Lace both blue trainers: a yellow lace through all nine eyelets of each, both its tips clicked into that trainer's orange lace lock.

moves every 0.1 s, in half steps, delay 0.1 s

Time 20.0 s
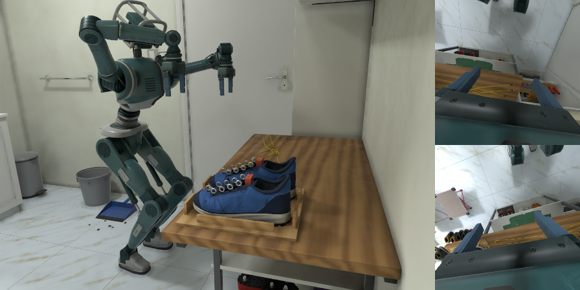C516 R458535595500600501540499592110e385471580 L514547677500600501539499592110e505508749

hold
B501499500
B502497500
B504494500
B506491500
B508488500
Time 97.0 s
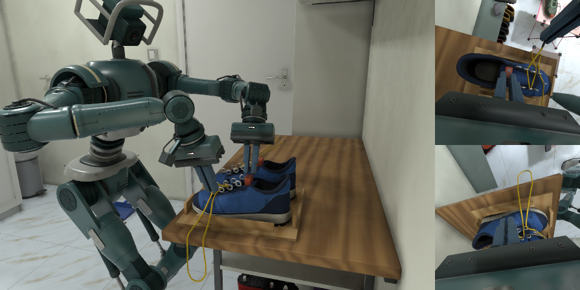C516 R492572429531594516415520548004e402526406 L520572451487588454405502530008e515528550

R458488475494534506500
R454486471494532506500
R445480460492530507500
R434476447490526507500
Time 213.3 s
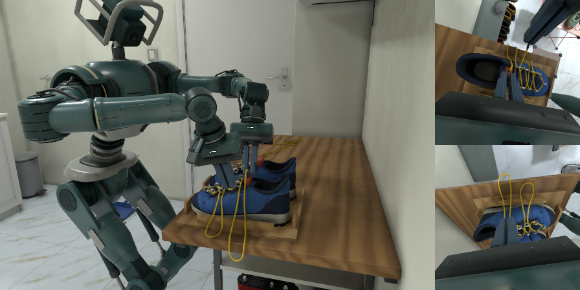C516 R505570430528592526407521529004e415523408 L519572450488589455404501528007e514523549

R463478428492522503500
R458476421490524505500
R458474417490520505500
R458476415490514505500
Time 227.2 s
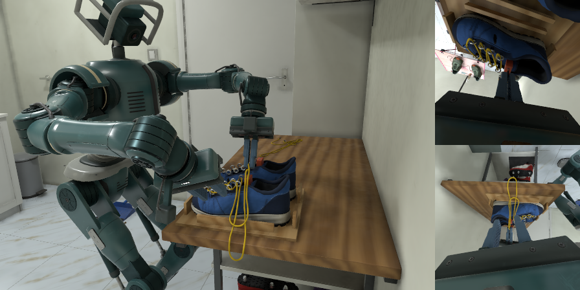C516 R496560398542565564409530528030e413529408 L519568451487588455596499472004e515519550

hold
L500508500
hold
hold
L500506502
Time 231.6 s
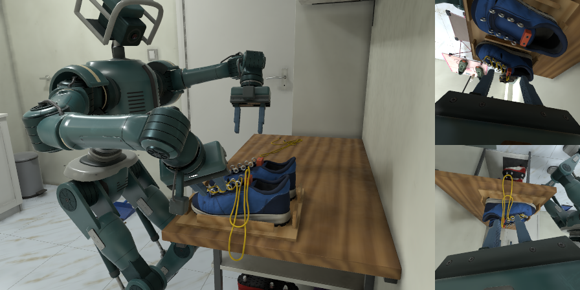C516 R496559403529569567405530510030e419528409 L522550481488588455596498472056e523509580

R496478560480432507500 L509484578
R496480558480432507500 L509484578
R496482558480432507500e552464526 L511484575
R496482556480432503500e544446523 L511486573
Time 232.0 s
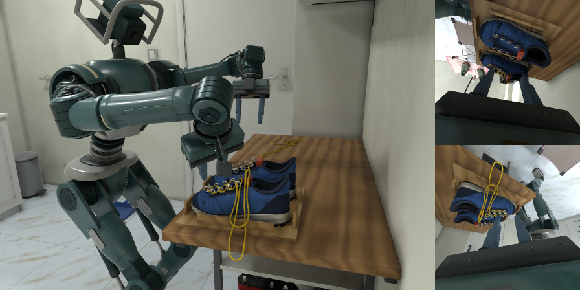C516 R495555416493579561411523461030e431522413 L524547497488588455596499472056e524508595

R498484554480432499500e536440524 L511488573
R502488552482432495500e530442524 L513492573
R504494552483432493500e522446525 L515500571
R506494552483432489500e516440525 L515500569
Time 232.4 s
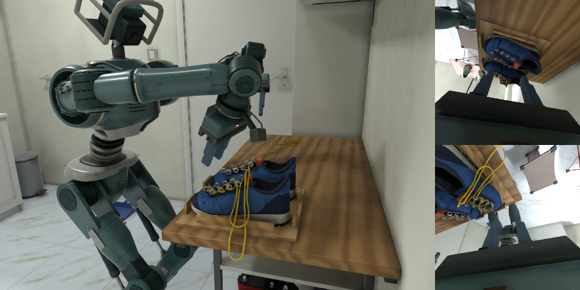C516 R495552427468587538441514420030e439510418 L526544512488588455596499472056e521509610

R506494552483432487500e514438527 L513500569
R508494552485432487500e512452525 L513498569
R510496553487432485500e512466521 L515500567
R512500555489434485500 L515500567
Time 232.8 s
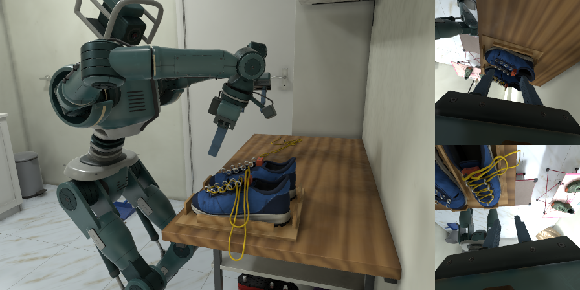C516 R496551440464593506494504400030e443497424 L530544529488588455596499472056e515512625

R514502557491434483500 L515500567
R516504559495432482500 L517500565
R516508559499432480500 L518502563
R516510561503432480500 L518500563
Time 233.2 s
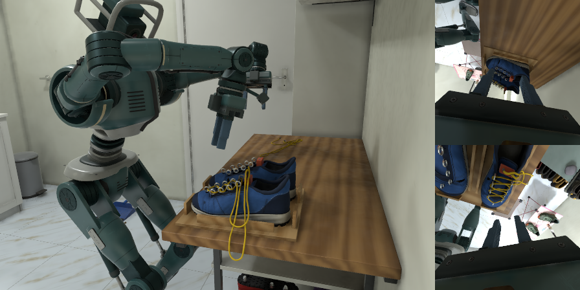C516 R499552452479597485543496410030e444495426 L533544543488588455596499472056e509514635

R514512563505434480500 L518500563
R515512565505434480500 L518500561
R516512563505436480500 L516502559502500500500
R514510557505440482500 L516500555
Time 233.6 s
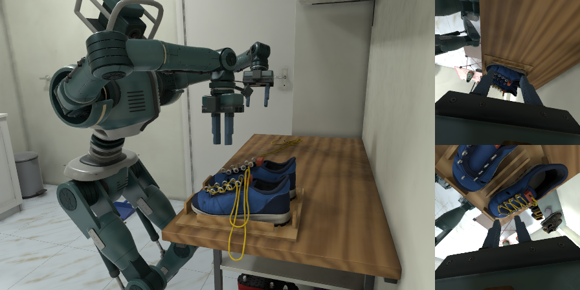C516 R502554463500598482575488435030e445495426 L536544554488588455596499472056e505516640

R509506545503454486500 L511500541
R506504530501470490500 L508500528
R505502516502486496500
R502502504 L502500504
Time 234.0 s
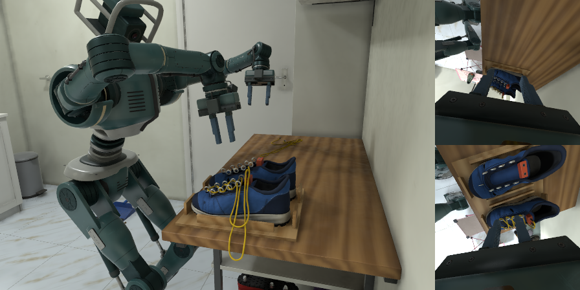C516 R505556473517598487592479466030e445497426 L539544564488589455596499472056e501517644

R500502500500500500500
hold
hold
hold
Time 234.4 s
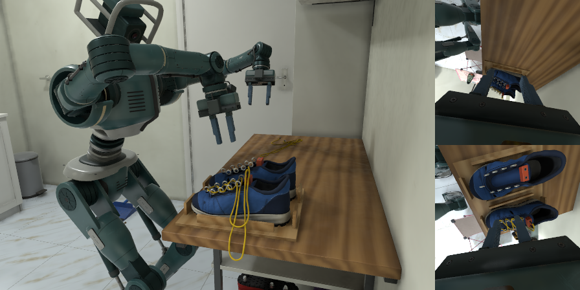C516 R505556474517598487592479466030e445497426 L539544564488589455596499472056e501517644

B500505500
B499512500
B498520500
R500498502 B498527500
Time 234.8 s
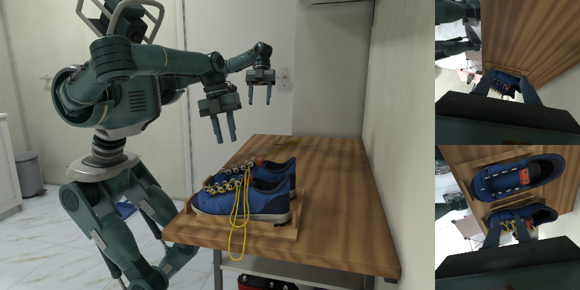C516 R506556476517598487592479466030e446497428 L540544566488589456596499472056e502517646

B498531500
B498531500
B498528500
B498523499
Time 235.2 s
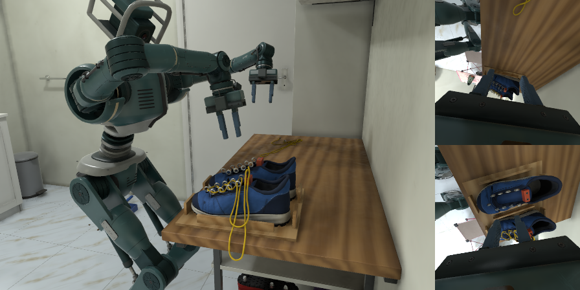C516 R511556490517598487592479466030e451497442 L545544580488589455596499472056e507517660

B499517499
hold
hold
hold
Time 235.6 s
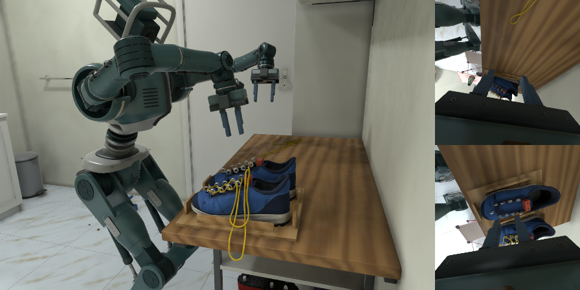C516 R512556494517598487592479466030e453497446 L547544584488589455596499472056e509517664

hold
hold
hold
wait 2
L500500498498502500500
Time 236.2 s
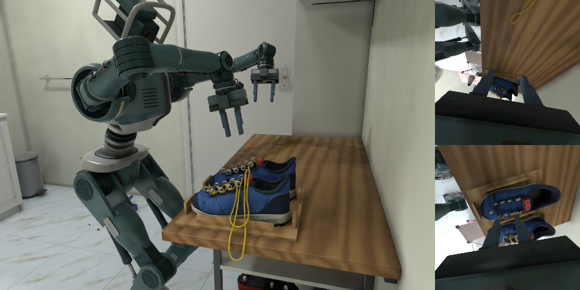C516 R512556493517598487592479466030e453497446 L547544583488589455596499472056e509517664

L497498492494504498500
L495494486490508499500
L495490480484510497500
L494486474480514495500
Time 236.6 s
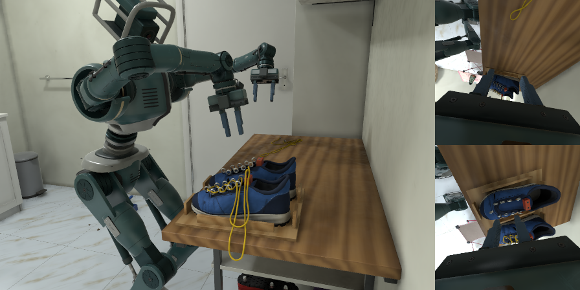C516 R512556493517598487592479466030e453497446 L546544582487587452595497469056e509517664

L492484469474516494500
L491478465469518492500
L493472462465518490500e492500507
L495464458461516489500e492498507
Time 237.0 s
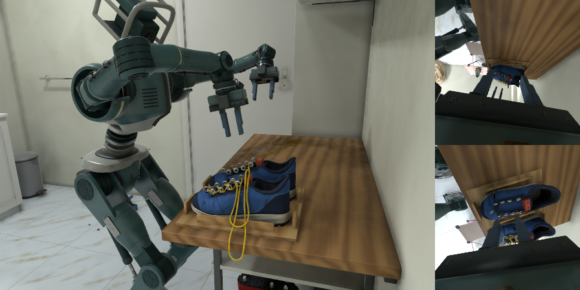C516 R512556493517598487592479466030e453497446 L544540576484578439591487460056e508519665

L497456458455516485500e491502509
L501452460453514481500e491506509
L507444461450508479500e491506509
L514438465448502476500e489504509
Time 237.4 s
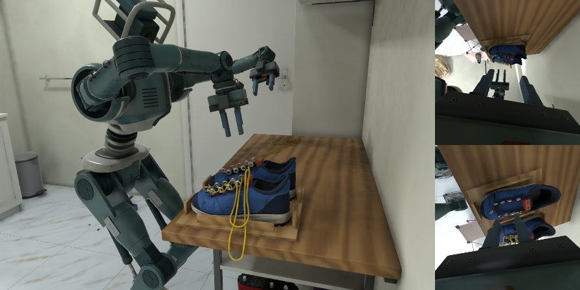C516 R512556493517598487592479466030e453497446 L544530566483554417582461458056e506519666

L522434472446498474500e487504511
L533432482448490472500e489504509
L545432491450482469500e489506509
L556436500454474469500e487506511
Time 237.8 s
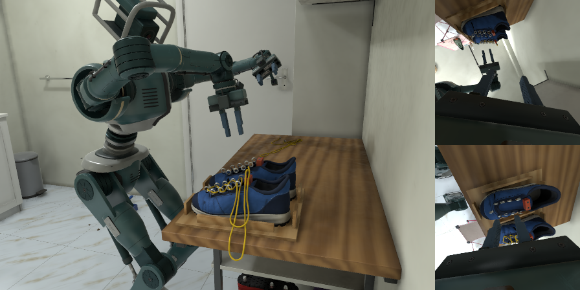C516 R512556493517598487592479466030e453497446 L548518561491526404574437477056e504520668

L567442513460464469500e487506511
L578452525468456470500e485506511
L585466538476450474500e485506511
L590484550484444477500e485506511
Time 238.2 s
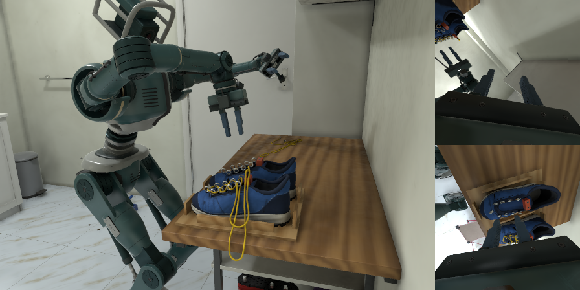C516 R512556493517598487592479466030e453497446 L564505563522493403556419519056e501521671

L593502562495440482500e483504511
L591524572507438489500e483504511
L584546578518440497500
L574566583528442502500
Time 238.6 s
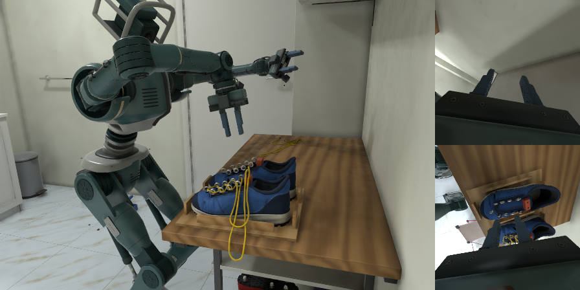C516 R512556493517598487592479466030e453497446 L584507577559488420534414539056e498522673

L560582586537448509500
L544596585545454517500
L530606582552464524500
L517602577554472526500
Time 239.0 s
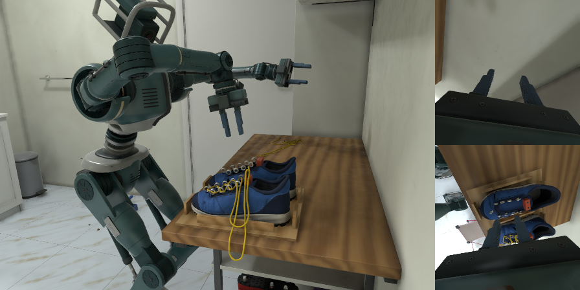C516 R512556493517598487592479466030e453497446 L595522592582508443528408528056e495521675

L507594574552482528500
L497586568550490531500
L486580559548498533500
L475576550546506533500
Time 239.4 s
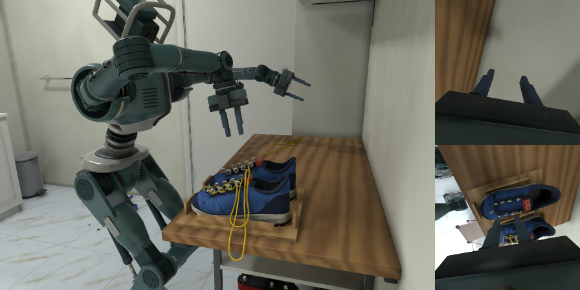C516 R512556493517598487592479466030e453497446 L597542608584542465544410498056e494522675

L465574549543512535500
L454574557539514541500
L443574576535512546500
L435572595531506548500
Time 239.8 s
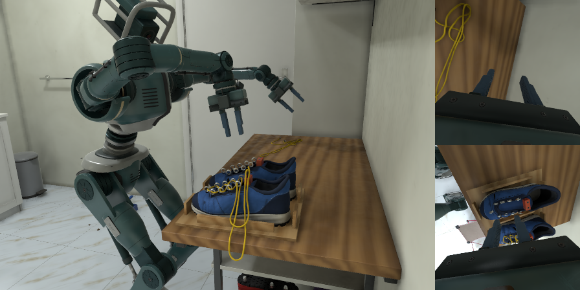C516 R512556493517598487592479466030e453497446 L590558619567571478564430468056e493522676

L429566603525500548500
L425554600521498545500
L426542589517498541500
L427532575513498539500
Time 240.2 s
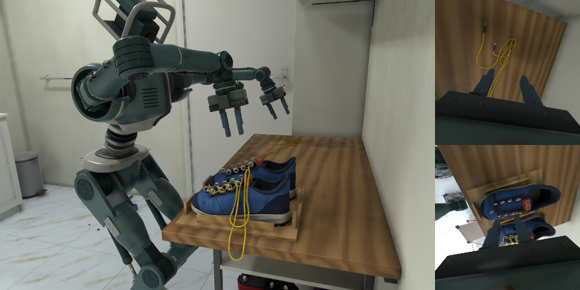C516 R512556493517598487592479466030e453497446 L575572639539592492581462456056e488523679

L432524563509500535500
L440518552506500530500
L449512542504500526500
L458508531504502522500
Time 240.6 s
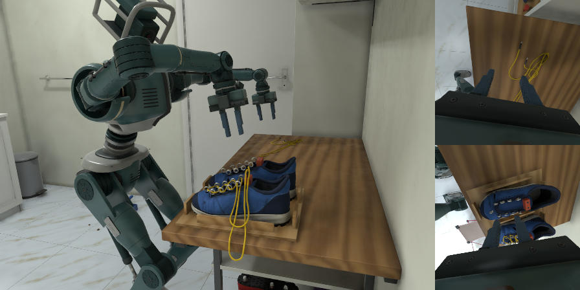C516 R512556493517598487592479466030e453497446 L561577653514599499588487454056e483523681

L467506522501502516500
L477504514501500510500
L489502509500500506500
L496500502
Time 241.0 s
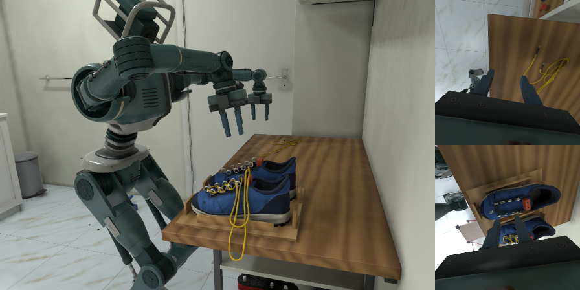C516 R512556493517598487592479466030e453497446 L554579659502600500588498453056e481523681

L500500500
hold
hold
L523508506
L545516515
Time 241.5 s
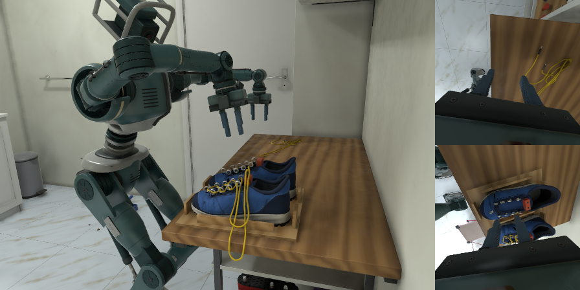C516 R512556493517598487592479466030e453497446 L553579659501600500588499453056e483523681

L568524523
L582528526
L588530528
L588530528
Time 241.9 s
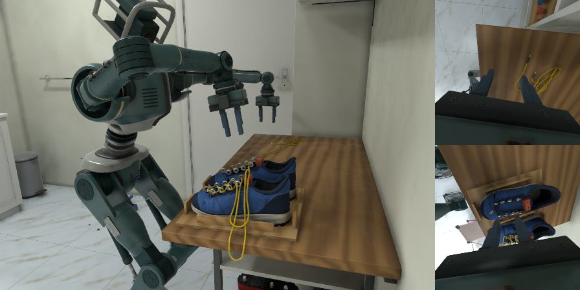C516 R512556493517598487592479466030e453497446 L566583663500600500588500453056e492523676

L578530527
L562528520
L541536513
L521544507
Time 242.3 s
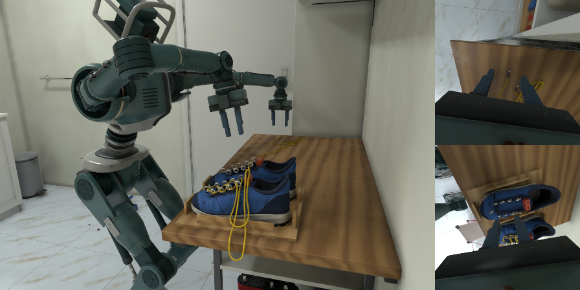C516 R512556493517598487592479466030e453497446 L583590669501600500588500453056e510525663

L508542503
L502532502
L502518500
hold
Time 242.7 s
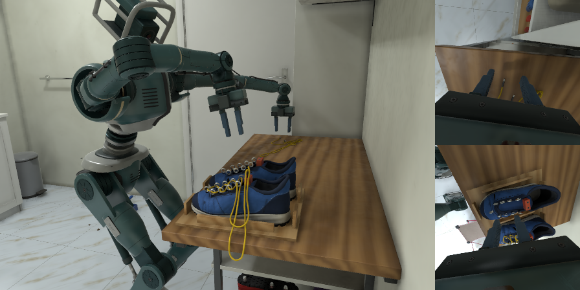C516 R512556493517598487592479466030e453497446 L585598670501600501588500453056e512528661

L500500500
hold
hold
hold
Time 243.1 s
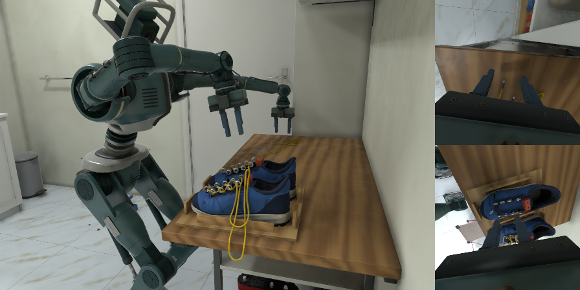C516 R512556493517598487592479466030e453497446 L585598670501600501588499453056e511528661

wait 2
L493510488500498500462
L484518479
L482520479
L487514483
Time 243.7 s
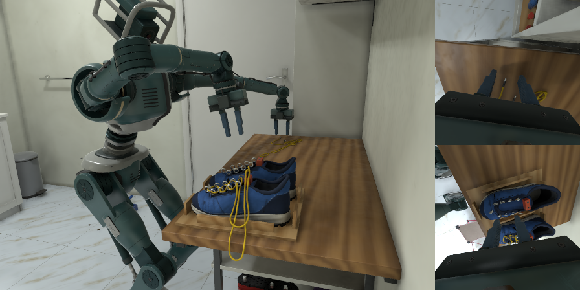C516 R512556493517598487592479466030e453497446 L582601666501600501589499454037e509528664

L491508491
hold
hold
hold
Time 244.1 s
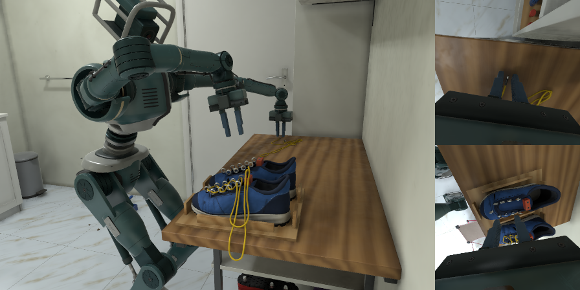C516 R512556493517598487592479466030e453497446 L581602665501600501589499454018e508528664

L500502498
L500504498
L500506496
L500508496
L500508496
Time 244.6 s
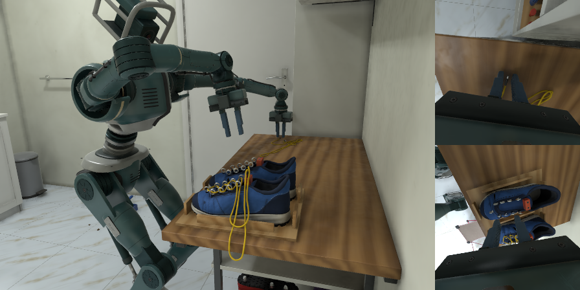C516 R512556493517598487592479466030e453497446 L581603665501600501589499454018e508528664

L500508496
L500508496
L500500500
hold
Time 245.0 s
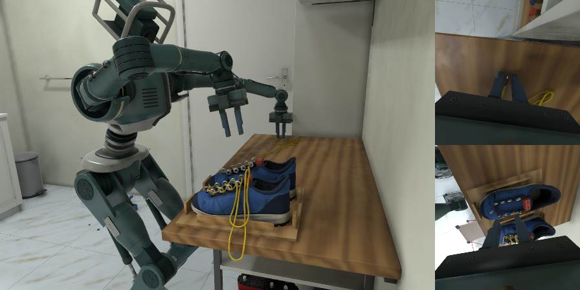C516 R512556493517598487592479466030e453497446 L581604664501600501589499454018e509529664

hold
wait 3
L500500500500500500482
hold
hold
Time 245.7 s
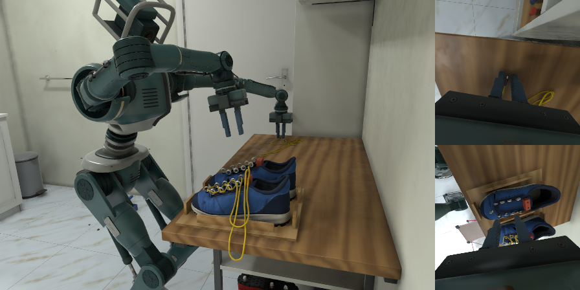C516 R512556493517598487592479466030e453497446 L581604664501600501589499454012e509529664

L500498500
hold
hold
hold
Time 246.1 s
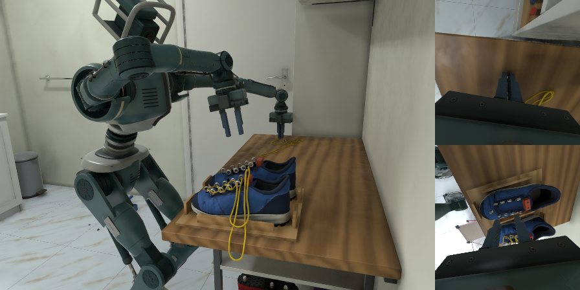C516 R512556493517598487592479466030e453497446 L581604664501600501589499454004e509529664

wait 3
L500474500
R500500500500500500488 L498446498
R498500500 L495436490498500498500
R498500500502500500500 L488446479
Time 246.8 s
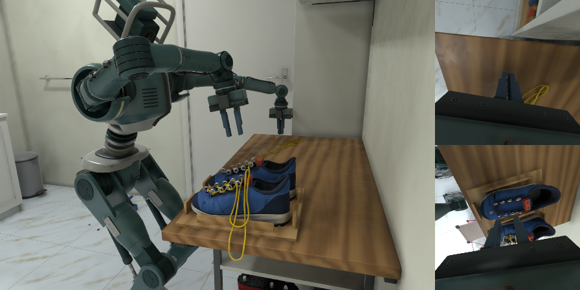C516 R512556493517598487592479466021e453497446 L581596664501600501589499454004e508527665

R496502498506502500500 L479462455496500496500
R492504499508502499500 L467474432493500492500
R490504499508502499500 L458480415491498493500
R490504499508502501500 L453480405489498491500
